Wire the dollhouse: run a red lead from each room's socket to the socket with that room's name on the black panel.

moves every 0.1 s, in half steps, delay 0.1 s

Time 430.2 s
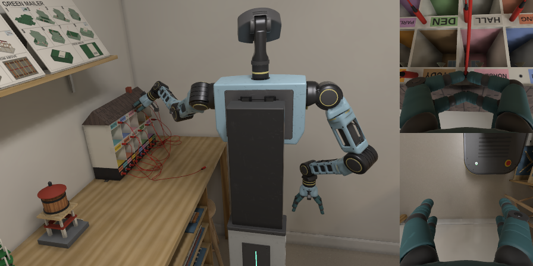C521 R612739581500600500404500527112t519434631i519566631m481566631r481434631e638644521 L395632702422557526468500405001t519508608i519490610m481495607r481504607e468615620

hold
L493498496
L504498496t500484486i500524474r500481478
L507496496t500489490i500519482m500514486r500487486
Lt500500497i500505493m500500496r500500496
Lt500508500i500494499m500489501r500511501
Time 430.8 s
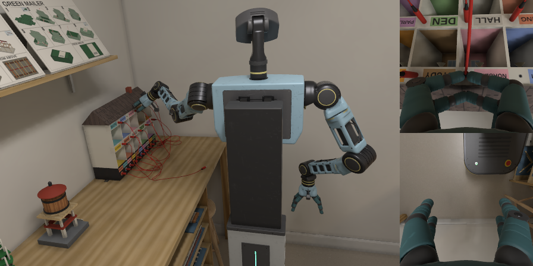C521 R611739581500600500404500527112t519434631i519566631m481566631r481434631e638644521 L395632702422557526469500405002t519508608i519490610m481495607r481504607e469616619

Lt500510501i500492500m500488502r500512502
Li500491501
Li500495501
Lt500501501
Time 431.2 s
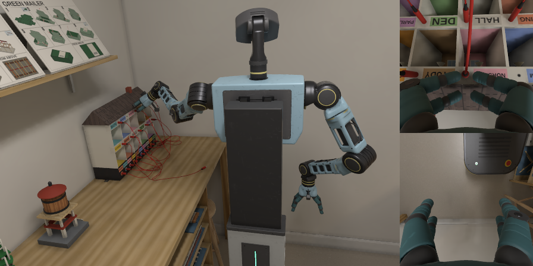C521 R611739581500600500404500527112t519434631i519566631m481566631r481434631e638644521 L395631702421556526469500405018t519517609i519483609m481484608r481515609e469616619

L503498497
L511492494499498499500t500499500
L524486489498498496500
L539476485497496492500
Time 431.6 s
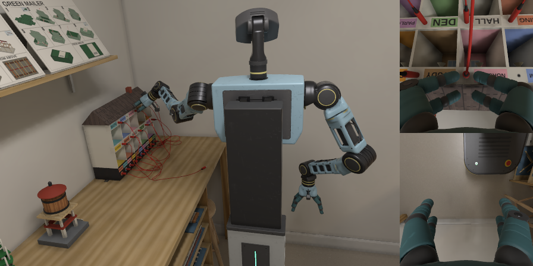C521 R611739581500600500404500527112t519434631i519566631m481566631r481434631e638644521 L396631702422557525469500405019t519517609i519482609m481483609r481517609e469616619

L552470483497496489500
L559466481497494489500
L560466480495496487500e533504509
L556480479497510489500e532524495
